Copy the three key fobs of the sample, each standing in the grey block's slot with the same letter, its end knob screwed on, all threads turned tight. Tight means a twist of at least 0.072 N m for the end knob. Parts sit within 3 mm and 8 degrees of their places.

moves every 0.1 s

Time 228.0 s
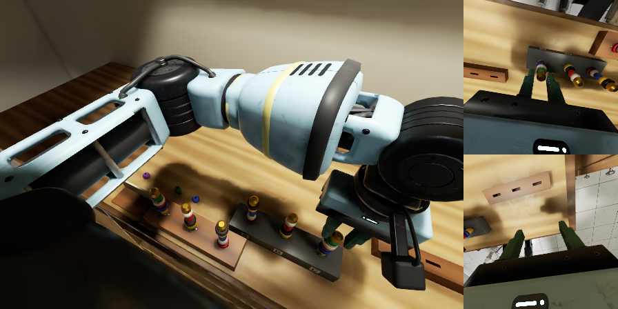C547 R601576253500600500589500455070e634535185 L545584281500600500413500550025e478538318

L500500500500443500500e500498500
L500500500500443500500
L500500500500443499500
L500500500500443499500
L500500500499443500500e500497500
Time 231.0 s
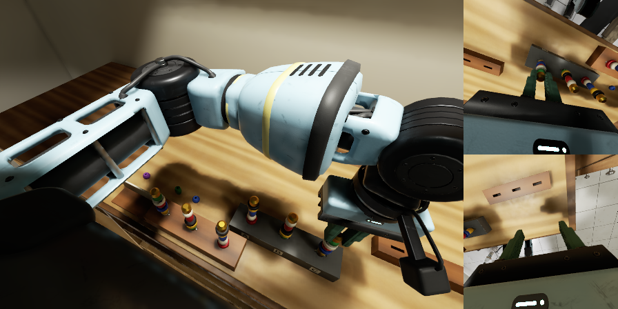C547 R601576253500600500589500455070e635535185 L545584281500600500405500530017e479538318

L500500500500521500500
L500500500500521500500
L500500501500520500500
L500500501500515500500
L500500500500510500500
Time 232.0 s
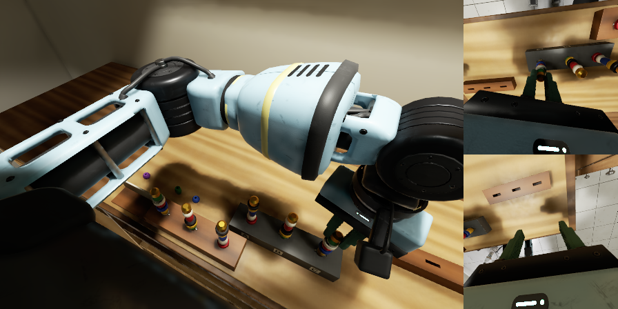C547 R601576253500600500589500455070e635535185 L545584281500600500430500571017e478539319

hold
hold
hold
hold
L500500500500506500500
L500500500500511500500
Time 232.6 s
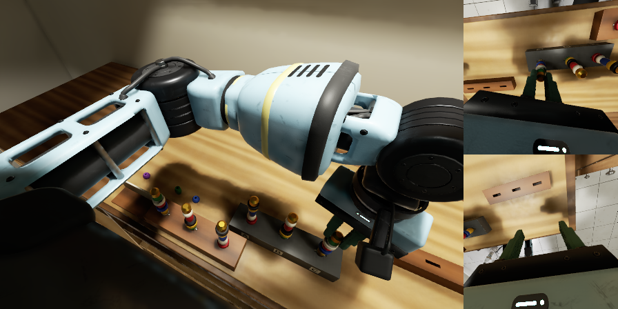C547 R601576253500600500589500455070e634535185 L545584281500600500430500571017e478539319

L500500500500512500500
L500500500500512501500
L500500500500510501500
L500500500500506500500
hold
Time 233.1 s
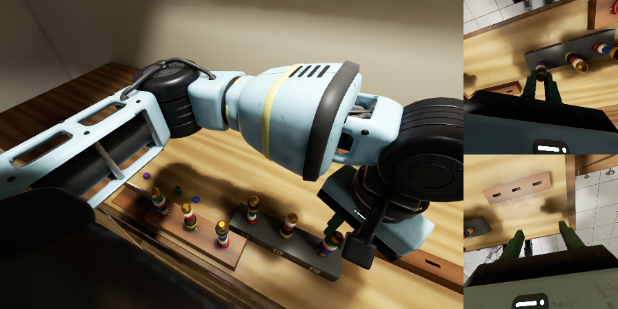C547 R601576253500600500589500455070e634535185 L545584281500600500443500582016e479539318

L500500500500501500500
hold
hold
L500500500500501500519
hold
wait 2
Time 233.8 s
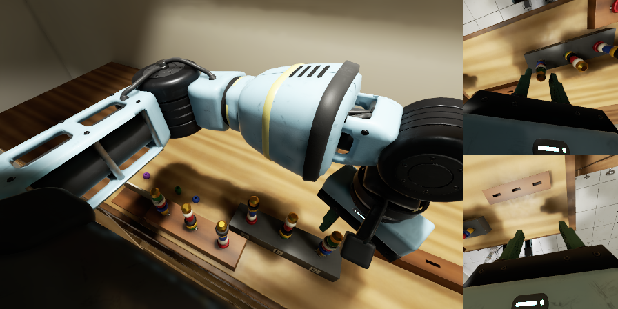C547 R601576253500600500589500455070e634535185 L545584281500600500444500583035e479539318

L500495500
L500487500
L494481503
L485478507e485482507
L473477514e471473512
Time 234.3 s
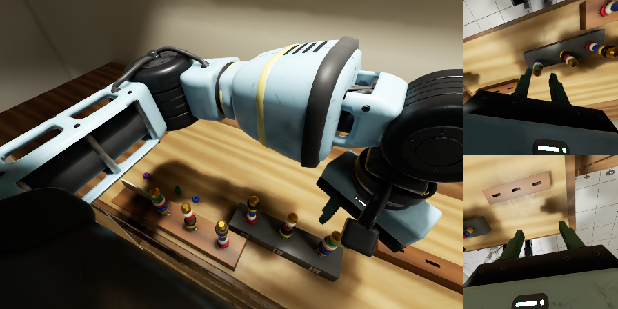C547 R601576253500600500589500455070e634535185 L542577282500600500444500583035e476534320

L462480519e460478515
L455484523e453491516
L452487524e450497514
L452490524e448498511
L452492525e444489507
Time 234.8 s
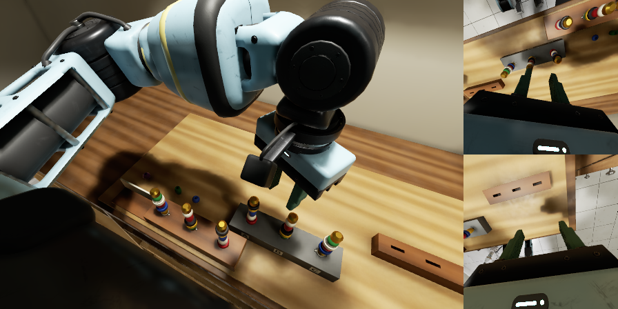C547 R601576253500600500589500455070e634535185 L519569294500600500444500583035e451528327

L451494525e440489502
L451495524e441497499
L452497524500500500534
L455498523
L461500520
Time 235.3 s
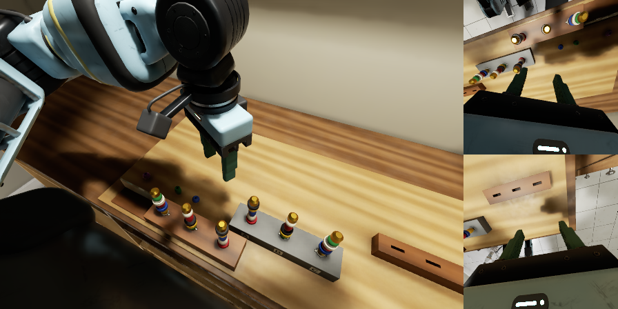C547 R601576253500600500589500455070e634535185 L493566307501600500444501583060e420527326

L471501515
L481502510
L489503506
L495503503
L498502501
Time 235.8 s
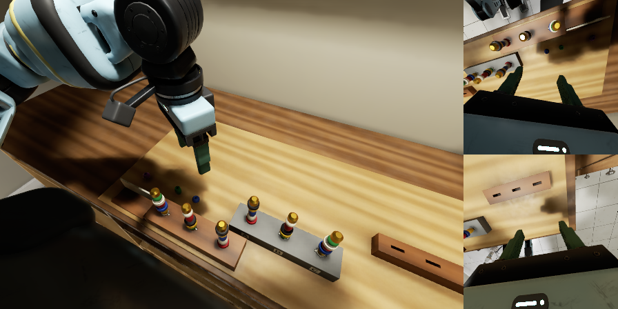C547 R601576253500600500589500455070e634535185 L484567312501600500444501583069e409530323

hold
L500500500
hold
hold
hold
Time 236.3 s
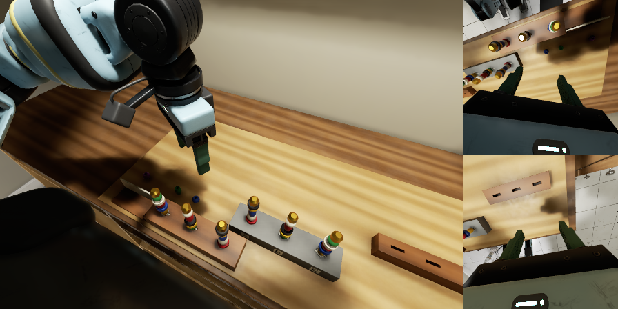C547 R601576253500600500589500455070e634535185 L483568312500600500444500583069e409530323

hold
hold
hold
hold
hold
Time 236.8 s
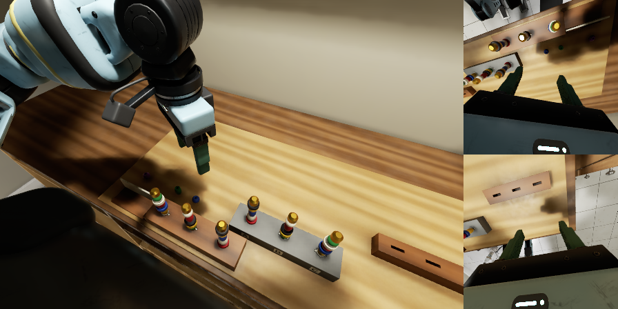C547 R601576253500600500589500455070e634535185 L483567312500600500444500583069e409530323

done
